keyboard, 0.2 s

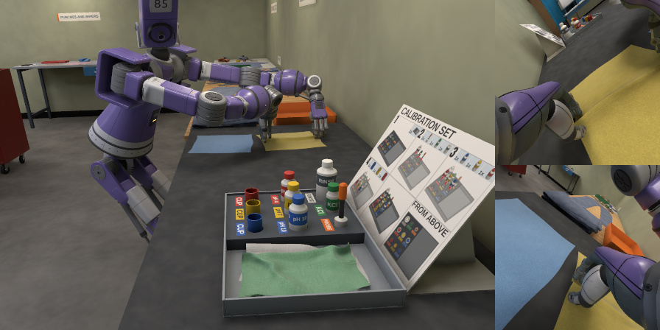R 56 460 1518, 0 100 0, -9 0 100, 26, tips 15 27 124, 21 68 126, 4 68 125, -13 68 121. L 282 459 1556, 0 100 0, -9 0 100, 23, tips 15 -29 123, 21 -67 125, 4 -69 125, -12 -68 121. Base. Camera 480, -1 36 93, 100 3 0

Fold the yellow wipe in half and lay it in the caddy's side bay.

R> d1 w3 q1 L> s2 z3
